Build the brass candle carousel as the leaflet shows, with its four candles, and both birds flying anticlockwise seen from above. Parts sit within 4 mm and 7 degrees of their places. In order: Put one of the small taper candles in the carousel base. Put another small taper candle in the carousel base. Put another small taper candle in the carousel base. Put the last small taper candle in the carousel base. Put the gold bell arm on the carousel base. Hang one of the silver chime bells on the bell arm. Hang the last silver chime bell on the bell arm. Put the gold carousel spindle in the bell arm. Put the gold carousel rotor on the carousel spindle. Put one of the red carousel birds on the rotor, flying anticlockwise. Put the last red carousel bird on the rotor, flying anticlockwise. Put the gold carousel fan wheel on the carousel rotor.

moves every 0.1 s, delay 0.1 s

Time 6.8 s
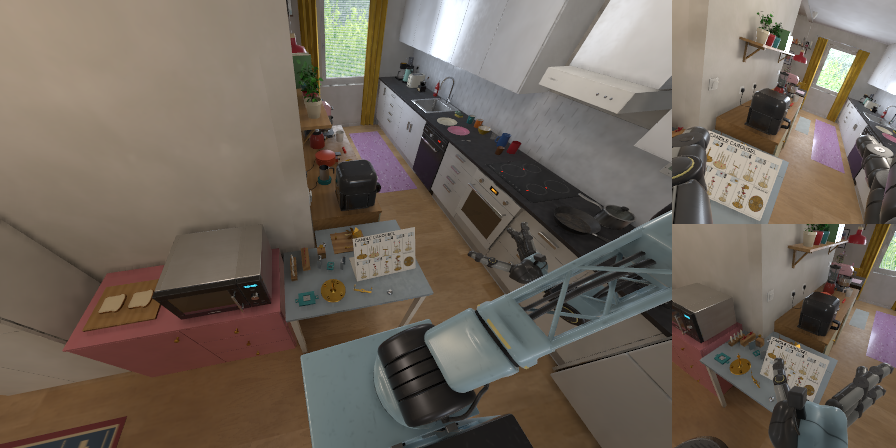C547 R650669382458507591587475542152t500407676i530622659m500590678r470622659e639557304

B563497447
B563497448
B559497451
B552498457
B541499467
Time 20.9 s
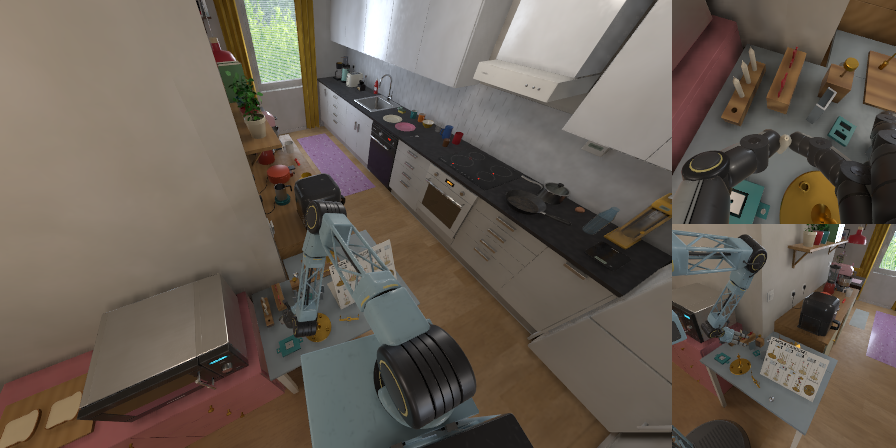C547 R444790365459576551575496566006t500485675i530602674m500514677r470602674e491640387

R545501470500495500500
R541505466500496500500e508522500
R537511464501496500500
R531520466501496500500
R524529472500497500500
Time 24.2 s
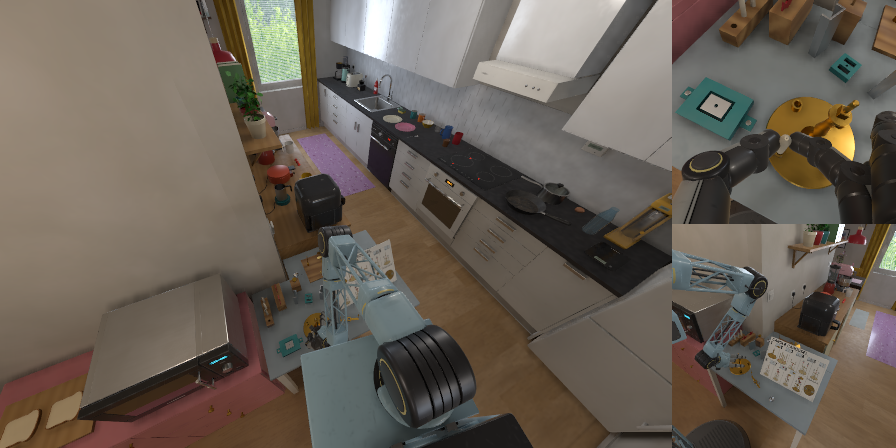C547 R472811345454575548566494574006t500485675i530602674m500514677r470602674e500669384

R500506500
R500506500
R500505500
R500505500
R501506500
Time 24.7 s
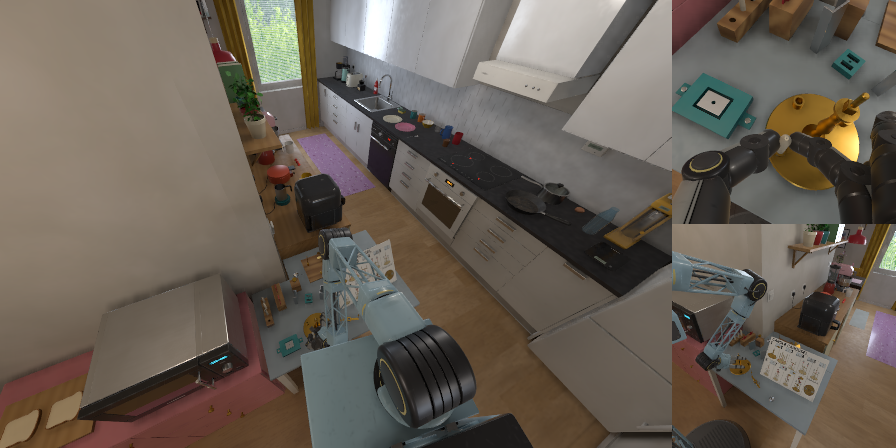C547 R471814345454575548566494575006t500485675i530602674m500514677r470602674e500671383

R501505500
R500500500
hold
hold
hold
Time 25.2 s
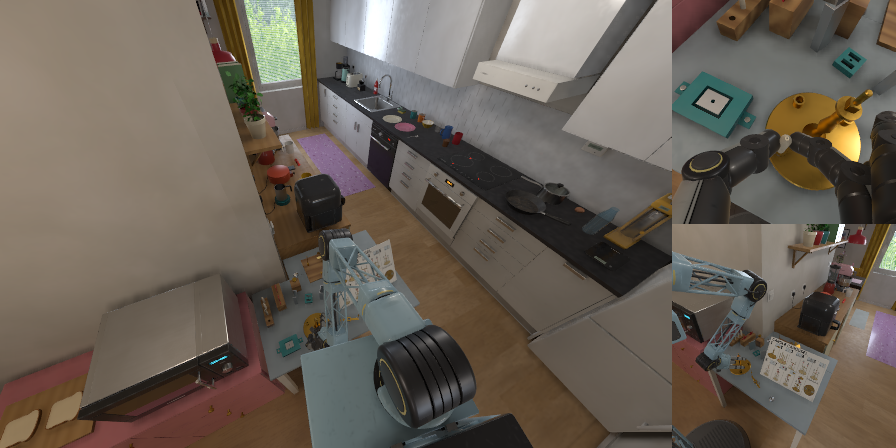C547 R471815345454575548566494575006t500485675i530602674m500514677r470602674e500672383

hold
hold
R500500500t500508497i500505497m500487495r500505497
Rt500503499i500502499m500495498r500502499
Rt500499500i500501500m500501500r500501500
hold
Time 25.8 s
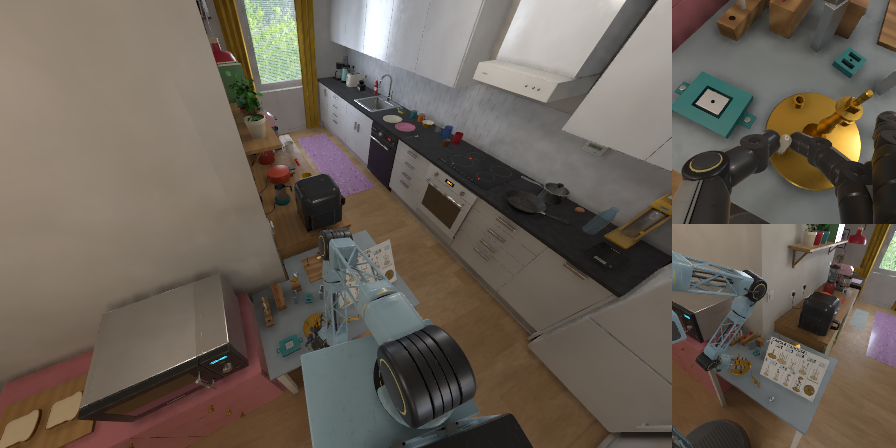C547 R471815345454575548566494575007t500485676i530603673m500515678r470603673e500672383

Rt500499500i500499501r500499501
Rt500499500i500498501m500501500r500498501
Rt500496500i500503498m500503500r500503498
Rt500491500i500509494m500507500r500509494
Rt500489500i500513492m500510500r500513492
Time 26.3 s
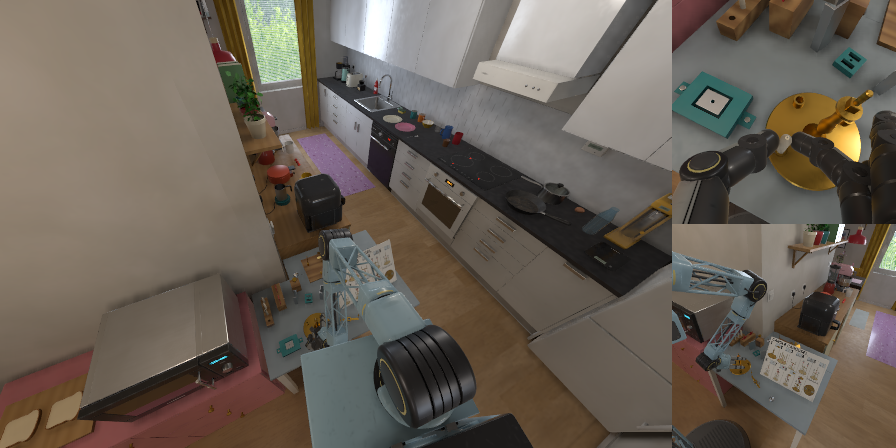C547 R471815345454575548566494575012t500482676i530600675m500517678r470600675e500672383

Rt500490500i500518488r500518488
R501499500i500511492r500511492
hold
Ri500505496m500501500r500505496
hold
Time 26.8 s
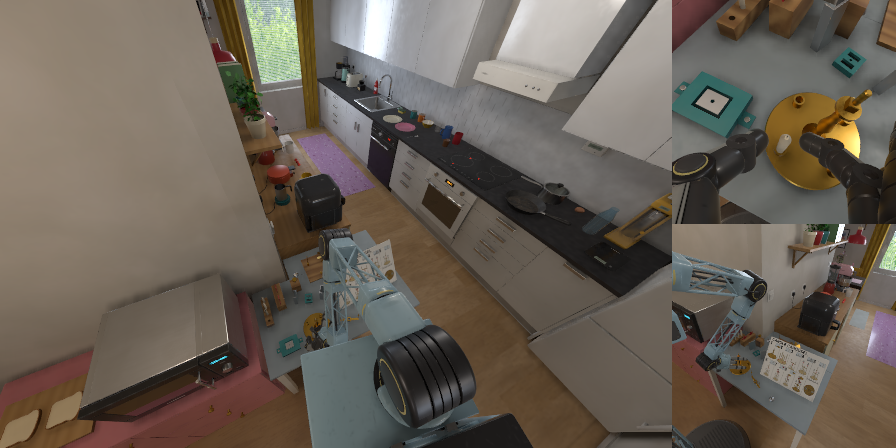C547 R472815345454575547566494574033t500471676i530616665m500527678r470616665e500672383

R500499500i500505496r500505496
R500494500i500505495r500505495
R500487500i500505495r500505495
R499477501500501500500
R497468501500502500500
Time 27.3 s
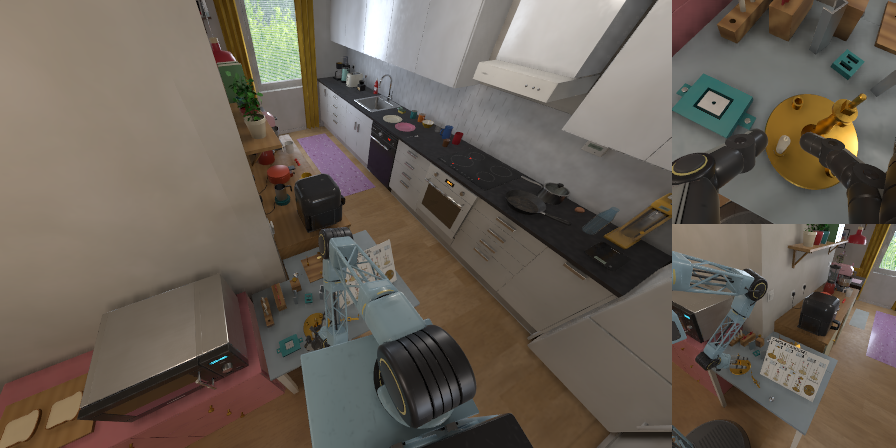C547 R472812345454575548566494574034t500470676i530620661m500527678r470620661e500670384

R490460504500504500500i500505496r500505496
R481457508500506501500e495462509
R467463514500507501500
R456474518500508500500i500504496r500504496
R448487522500509500500
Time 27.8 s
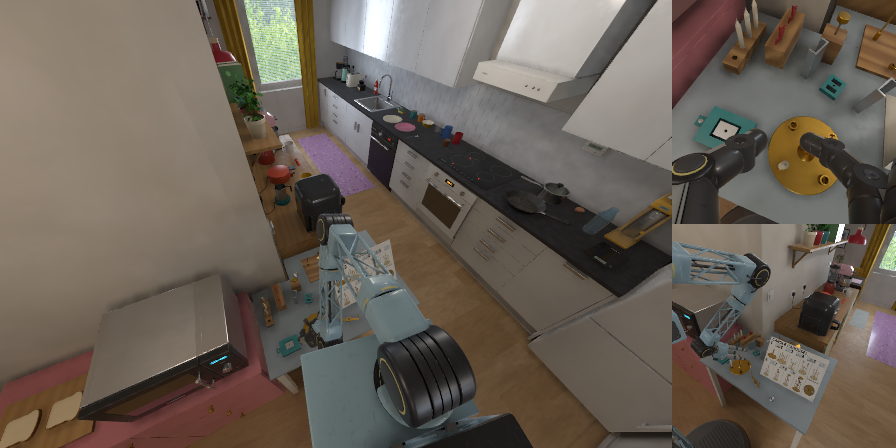C547 R464794348457575551572494569034t500470676i530622659m500527678r470622659e498654388

R446495522499509501500
R446499522499509501500i500504496r500504496
R446499523500510500500
R446500523500510500500
R446500522500509500500
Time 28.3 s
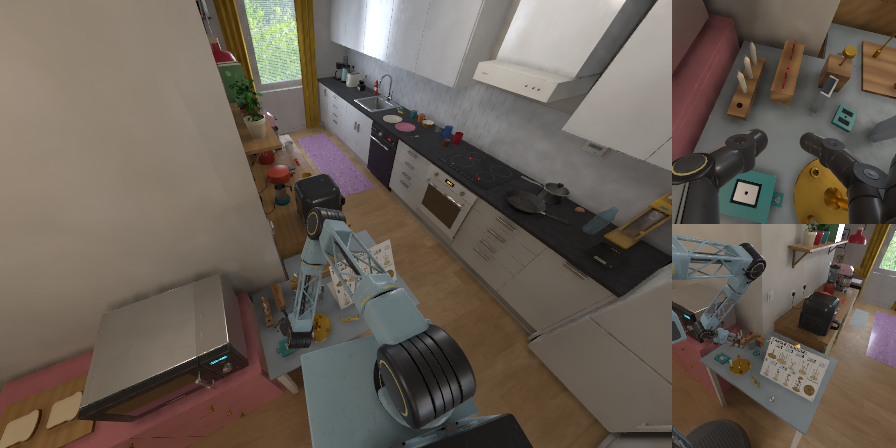C547 R438791360466575557582495556034t500470676i530622660m500527678r470622660e490648385

R447500522499509501500r500504496
R447502522499508501500i500504496
R451510521500507500500
R458519518500506500500
R470525512500505501500
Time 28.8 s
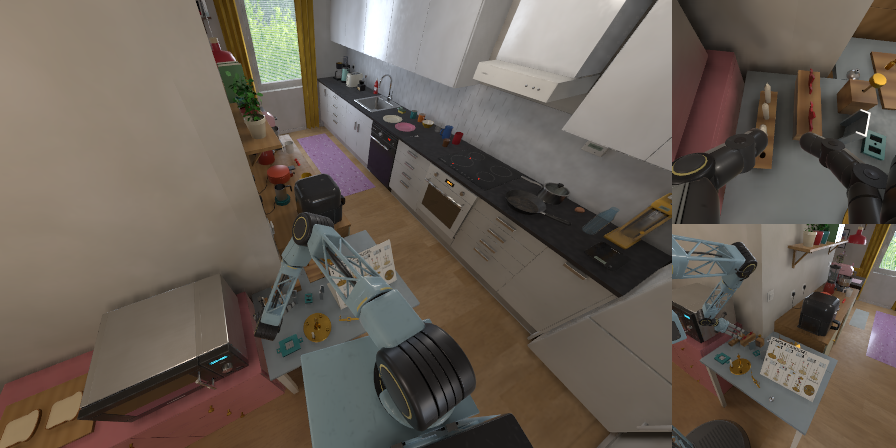C547 R411793372475575561590495543034t500470676i530622659m500527678r470622659e479650379

R483527507500504501500
R494524503
R498517500500501500500
R500509500
R501503500
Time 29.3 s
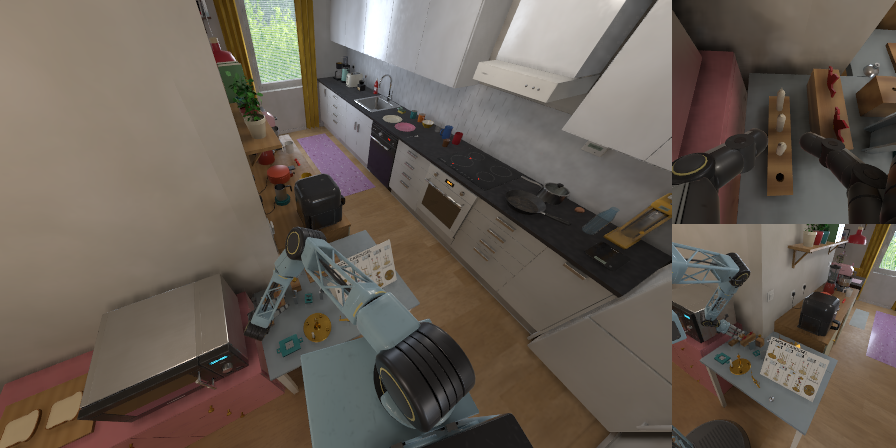C547 R402804375479575562593495537034t500470676i530622659m500527678r470622659e474661373

hold
hold
hold
R500505500t500503500i500503497m500497500r500503497
R500510501t500505500m500495500
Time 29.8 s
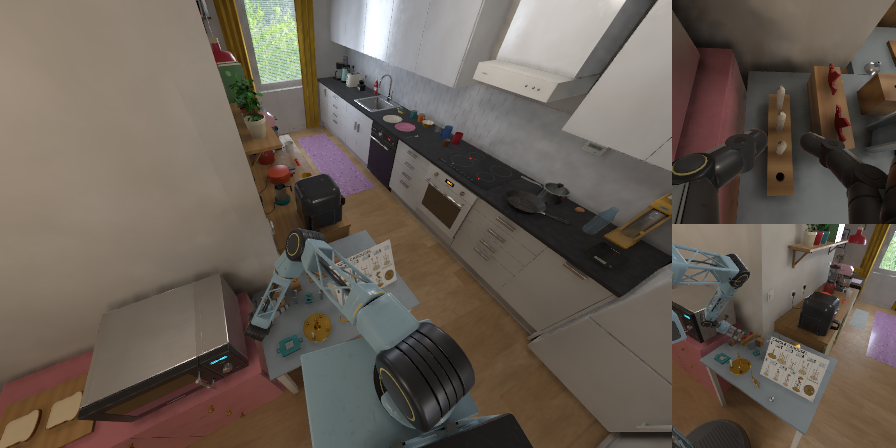C547 R402805375479575562593495537034t500470676i530622659m500527678r470622659e474661373

R500516500
R500518500t500502499i500503497m500497499r500503497
R500518499t500506498i500501499m500492497r500501499
R500514500t500501500i500503497m500499500r500503497
R501510499t500504499i500502498m500494498r500502498
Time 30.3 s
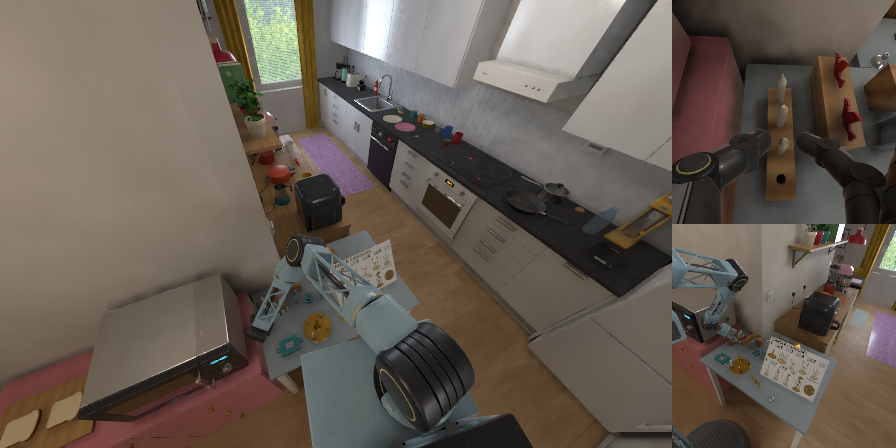C547 R402813375479575562593495537023t500475675i530621661m500521677r470621661e473667370

R500506500t500507498i500499501m500490497r500499501
R500502500t500499501i500505496m500503501r500503497
R500501500i500505496r500505496
hold
Ri500503497
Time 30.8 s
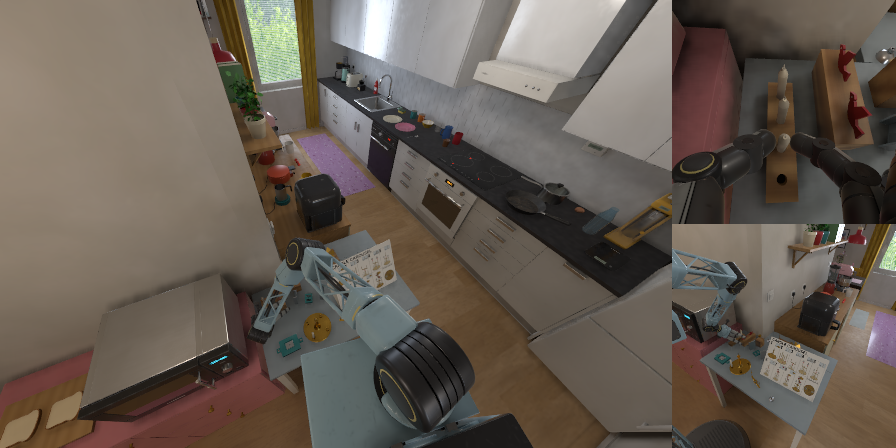C547 R402816375479575562593495537017t500478675i530622660m500519677r470619662e473670369

Rr500505496
hold
Rr500502498
Rt500503500m500498500
Rt500505500m500496500
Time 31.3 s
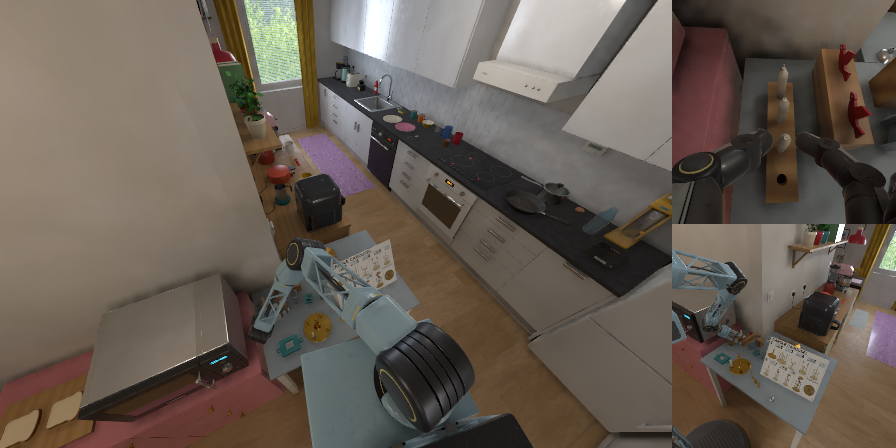C547 R402816375479575562593495537023t500476676i530624657m500522678r470625657e473670369

hold
Rt500505500m500496500
Rt500505500m500496500
Rt500505500m500496500
Rt500505500m500496500
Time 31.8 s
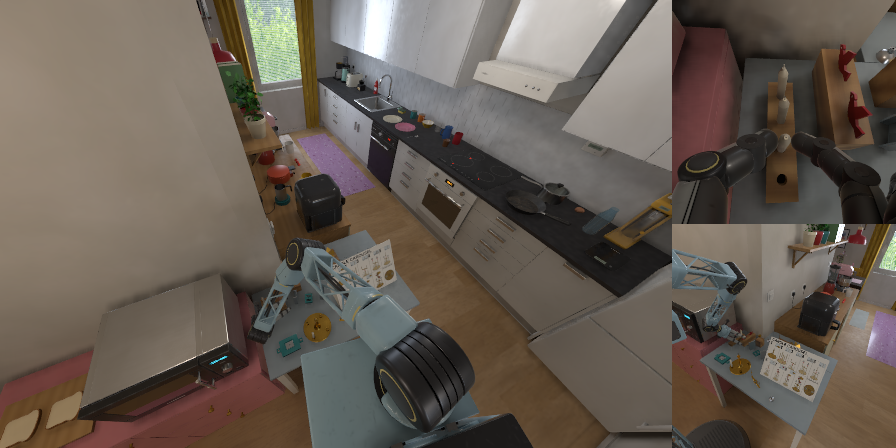C547 R402816375479575562593495537012t500482676i530625657m500517678r470624657e473670369

Rt500501499m500498499
Rt500505497i500496504m500491496r500496504
Rt500509496i500493506m500484493r500493506
R500496500t500510496i500493506m500483493r500493506
R500491500t500510496i500492506r500492506
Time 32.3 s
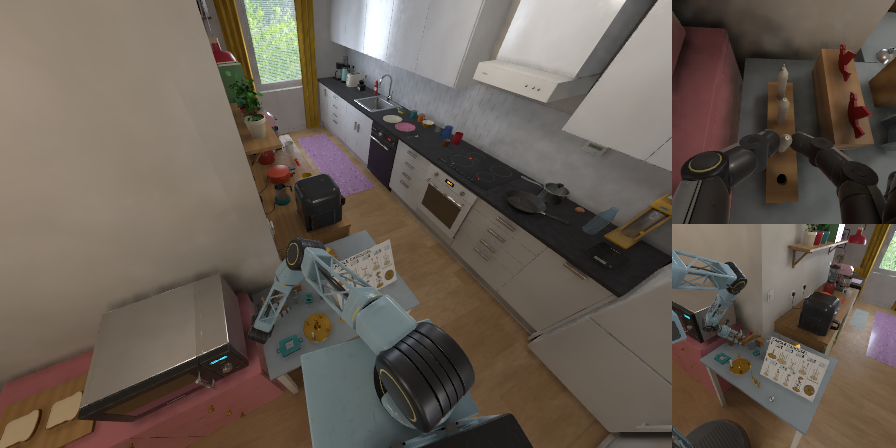C547 R402816375479575562593495537007t500485675i530622660m500515677r470622660e473670369

R501482500i500492506r500492506
R503475500500499500500i500492506r500492506
R512472498500495500500i500492505r500492505
R528476495500491500500i500492505r500492505
R542484492500487500500i500492505r500493504
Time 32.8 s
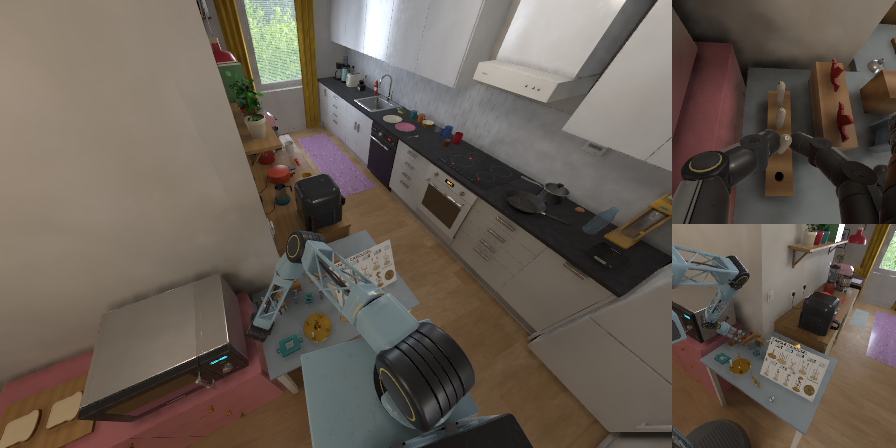C547 R404806375477575562592496540007t500485675i530610669m500515677r470610669e475662373

R550492491500484500500i500492504r500493504
R551497491500483500500
R550500491500482500500i500496502r500495502
R549501491500482500500i500495502
R549501491500482500500r500497501
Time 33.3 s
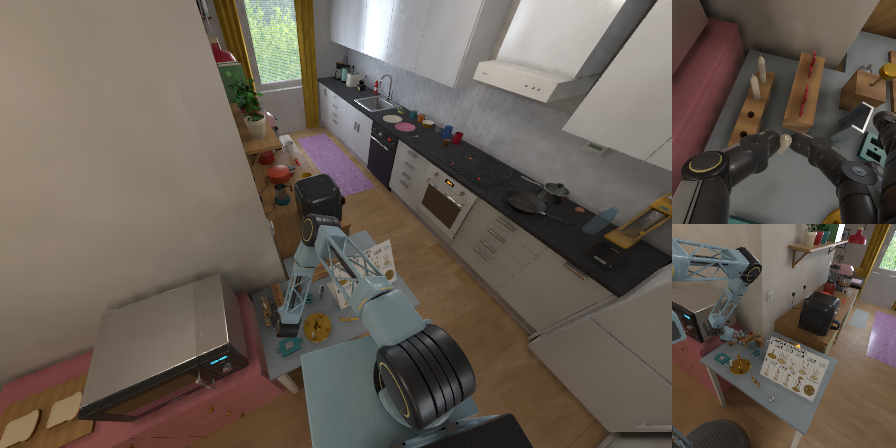C547 R426802370461575553578496563007t500485675i530599674m500515677r470600674e488652384

R549501491500482500500r500496502
R549501492500482500500
R549503491500483500500
R547505492500484500500
R539509493500487500500e523504506
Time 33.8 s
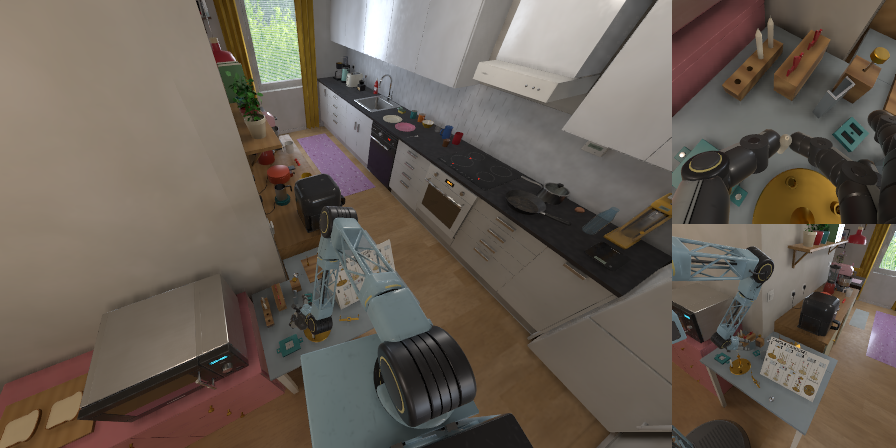C547 R451802365447575539555495584007t500485675i530595676m500515677r470595676e504649391

R529513495500491500500e516509503
R518515496500494500500e510511501
R509513498500496500500e505509500
R503508501e502506499
Re499503499
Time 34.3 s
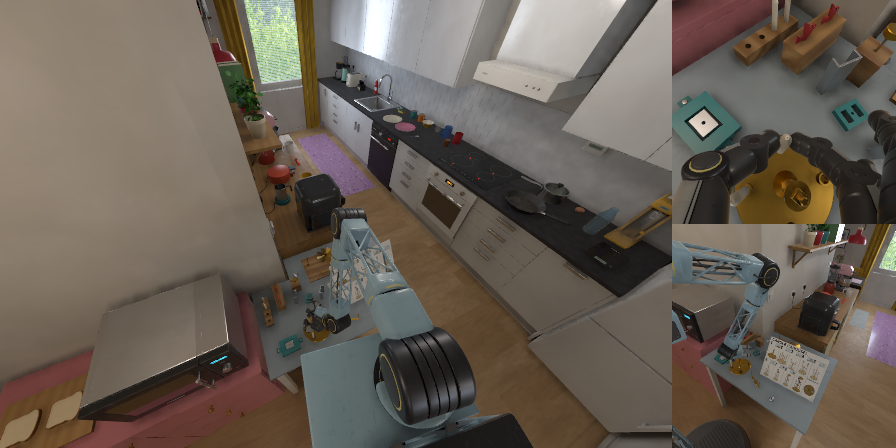C547 R464808362441575531541495591007t500485675i530595676m500515677r470595677e512653392

hold
hold
hold
hold
R499501500
R497502501
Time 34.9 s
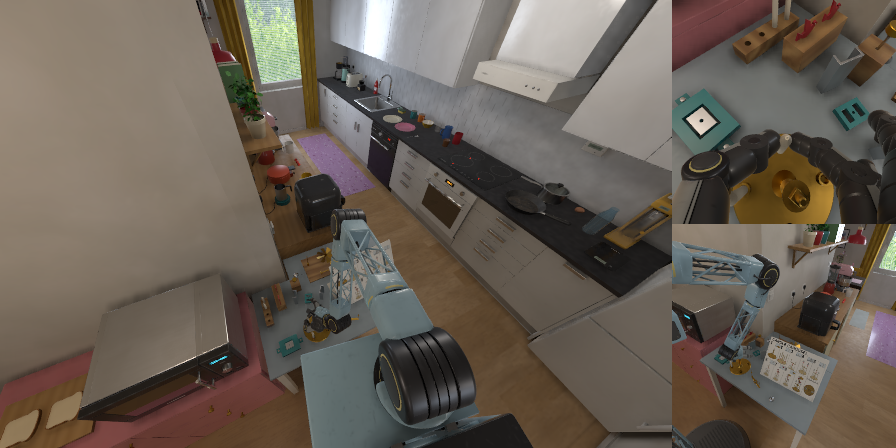C547 R464809363441575530541495591007t500485675i530595676m500515677r470595677e511654392

R496502502
R495501503
R495501502
R496502502
R498503501
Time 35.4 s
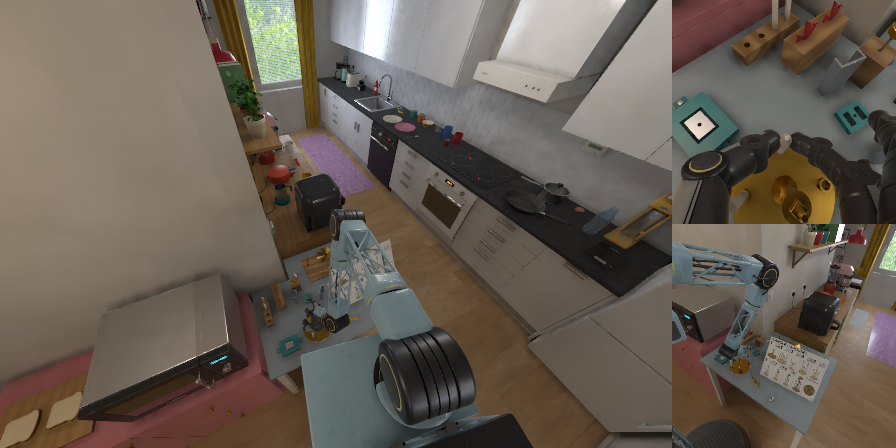C547 R462810364441575530541495591007t500485675i530595676m500515677r470595677e510654392

R499505501
R500506500
R500506500
R500505500
R500505500
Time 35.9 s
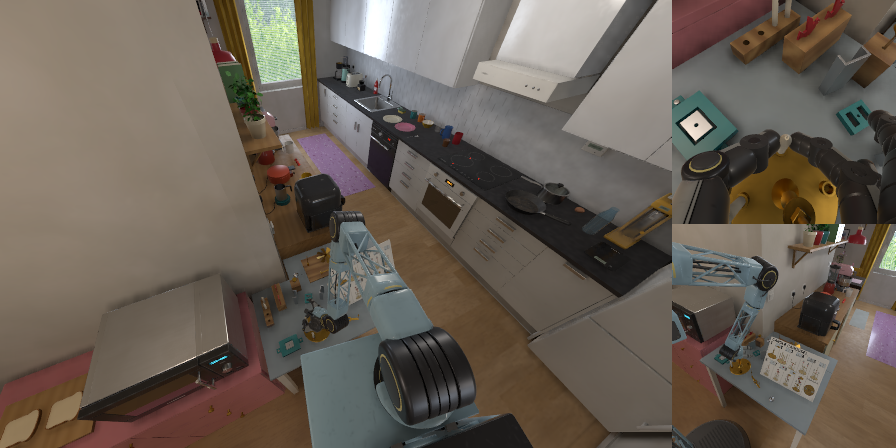C547 R461812364441575530541495591007t500485675i530595676m500515677r470595677e510656391

R501506499
R501506499
R500506500
R500505500
R500504500
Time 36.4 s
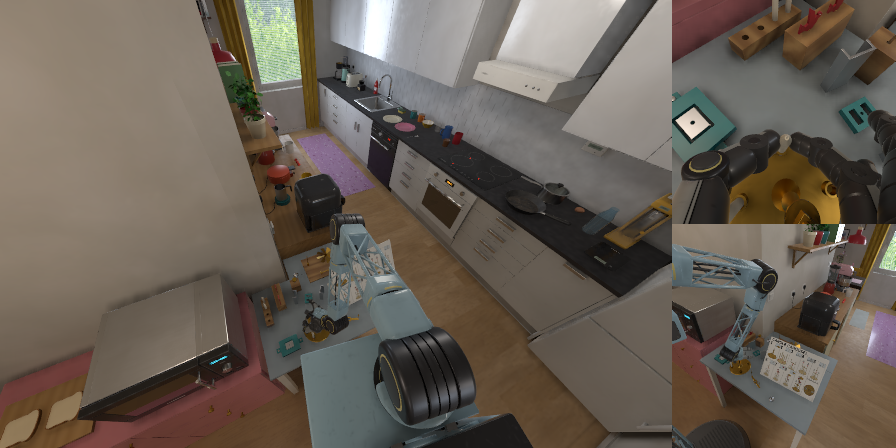C547 R461815364441575530541495591006t500485675i530595676m500515677r470595677e511659391

R500500500
hold
hold
R500500500
hold
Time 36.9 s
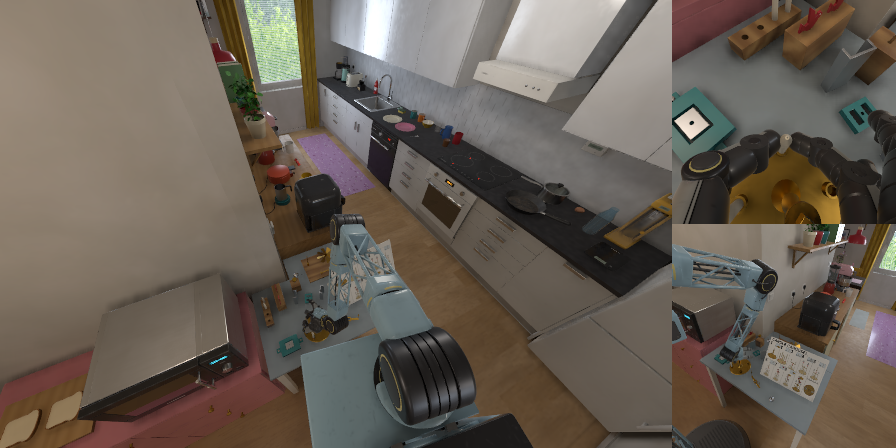C547 R461815364441575531541495591006t500485675i530595676m500515677r470595677e511659391

hold
Rt500506498m500490497
Rt500501500m500498500
Rt500499500m500501500
R500500500
Rt500499499m500500499
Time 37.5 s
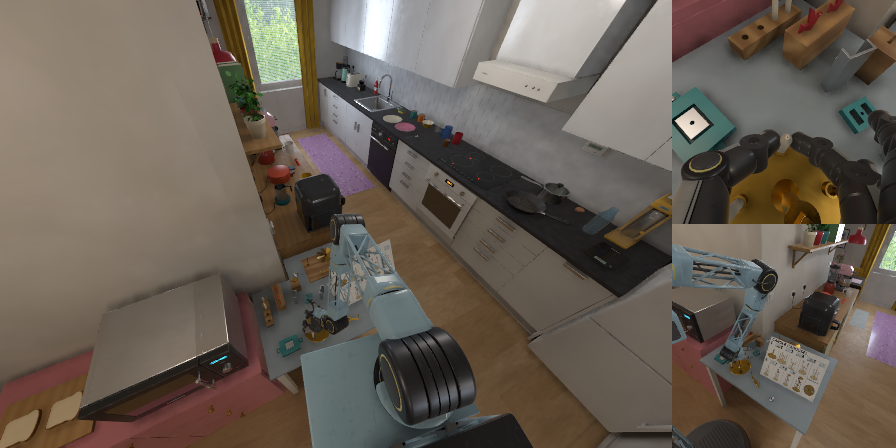C547 R461815364441575530541495591009t500484675i530595676m500517678r470595677e511659391

Rt500499500m500500499
Rt500495500m500504500
Rt500489500i500513493m500509500r500514493
Rt500487501i500517491m500511501r500517491
Ri500517490m500507501r500521487
Rt500495501i500515489r500517487
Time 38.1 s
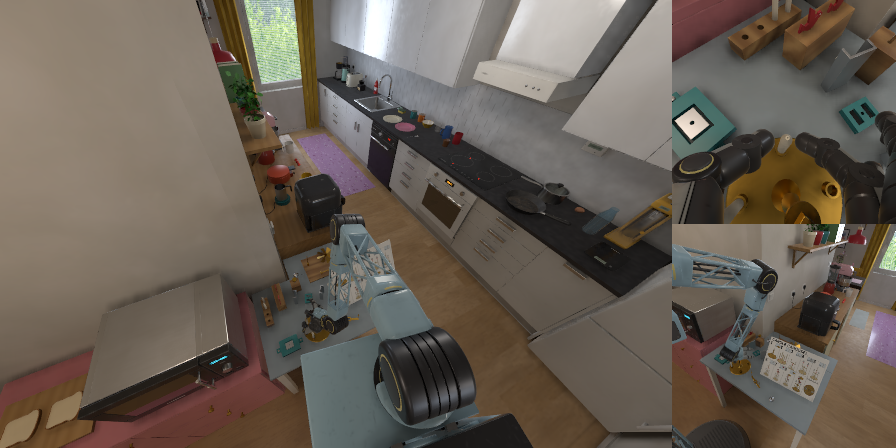C547 R461815364441575530541495591025t500475675i530605671m500524678r470605672e511659391

Rt500498500i500513490m500501500
Rr500508493
Rr500505496
R501497500i500503498
R501492500i500502498
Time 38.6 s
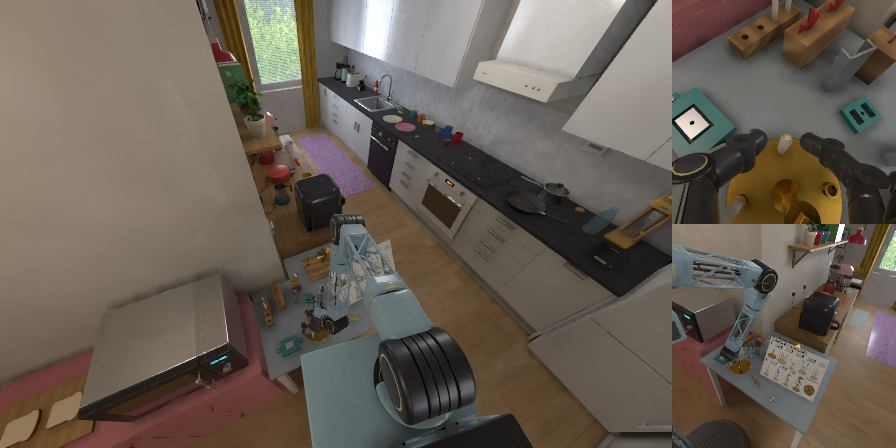C547 R461815364441575530541495591034t500471676i530622659m500527678r470623658e511659391

R499485500500500499500
R496478500500502499500
R488474503499506498500i500504496
R475476507498511497500i500505496
R462482511498515496500
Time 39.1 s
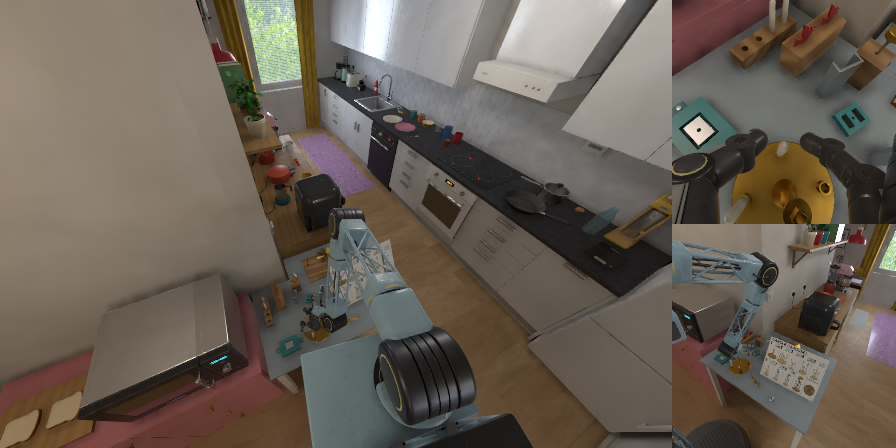C547 R460807364443576532544495590034t500471676i530620661m500527678r470625657e509651392

R457490512498517496500i500504496e463484490
R457495512497518496500i500501499e462487488
R460498512497518496500
R461498512497518496500
R462499511496518496500
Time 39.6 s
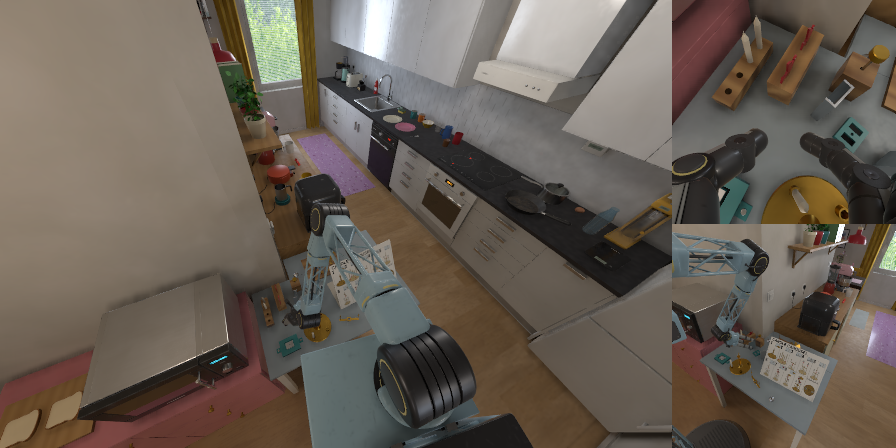C547 R441802371459581542567495574034t500470676i530625657m500527678r470625657e493643387

R462499511496518497500
R463499511496517497500
R463499511496517497500
R461499512496517497500
R460499512495518497500
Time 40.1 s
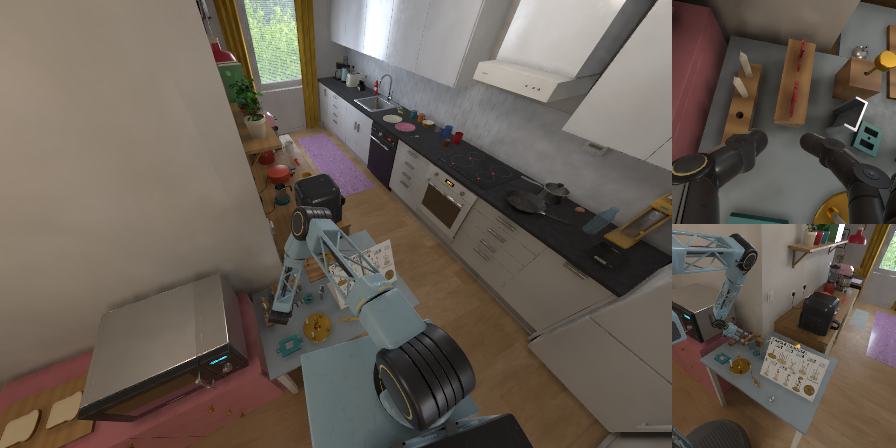C547 R422802377478586546586495550034t500470676i530624657m500527678r470625657e478641380

R460500513495517498500
R461500512496515499500
R466503510497512499500
R472503508497509499500
R482506506498506499500
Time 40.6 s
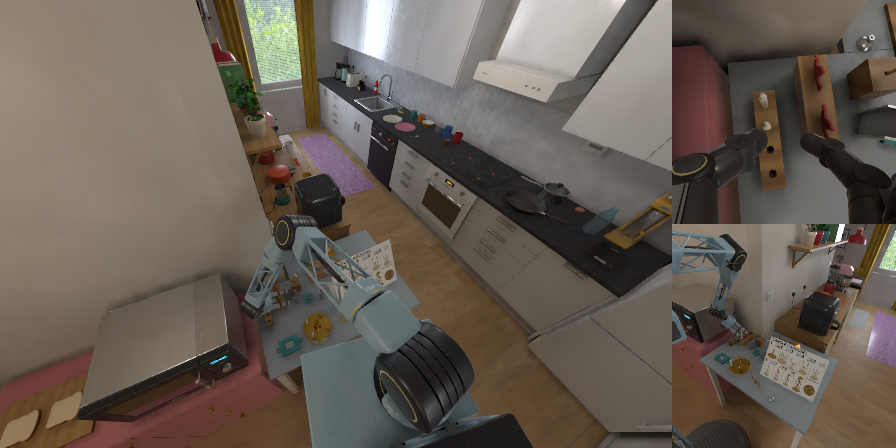C547 R403802383493590544597495525034t500470676i530624657m500527678r470625657e467644372

R490506504499504500500
hold
hold
hold
R500505502t500502500m500497500
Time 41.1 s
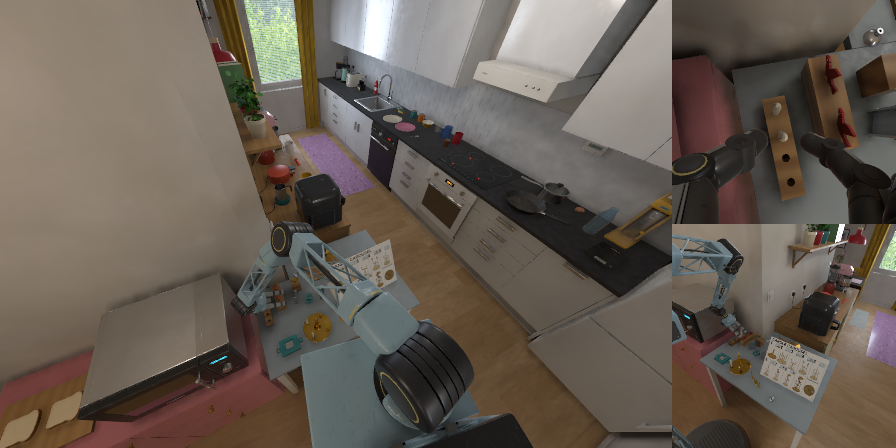C547 R398805384497591542598495518034t500470676i530624657m500527678r470625657e465648369

R500510503t500505500m500495500
R500516502
R500518500t500501500m500498500
R501518500t500505499i500497502m500492498r500497503
R501515500t500501500i500500499m500499500r500500499
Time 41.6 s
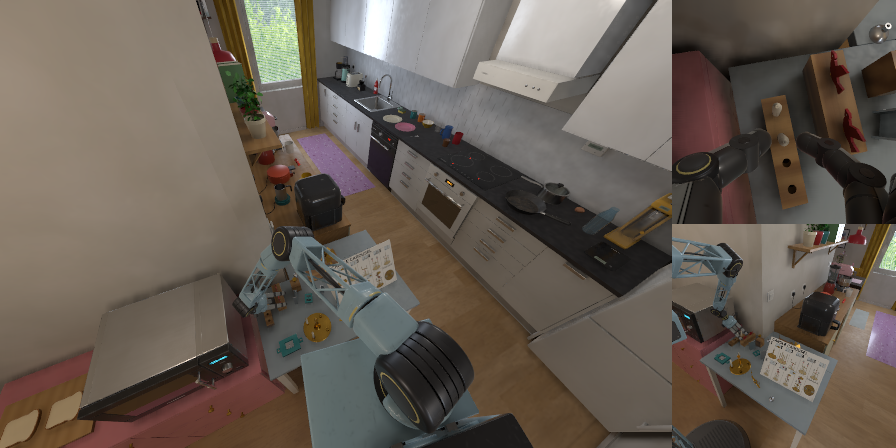C547 R397810385497591542598495519026t500474676i530624657m500523678r470625657e464653368

R500509501t500505499i500498501m500494498r500498502
R500506500t500500501i500503498m500503501r500501499
Ri500502499r500504496
Rr500503497
Rt500499500r500503497
